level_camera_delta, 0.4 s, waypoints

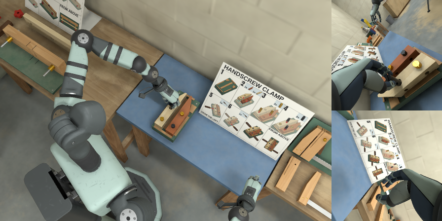R 346 1217 215, 43 88 20, 32 -36 87, 29, tips 12 19 104, 20 60 105, 5 61 105, -8 34 55. L 25 1247 586, 6 100 1, -87 5 50, 11, tips 13 -26 104, 20 -50 105, 5 -50 105, -8 -36 48. Base. Camera 2215, 0 91 41, 100 0 0

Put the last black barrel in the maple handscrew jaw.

R500500500500500500501t500500500i500499500m500500500r500500500 L501505502499500503489t500494498i500502499m501503498r500500500 B500500500
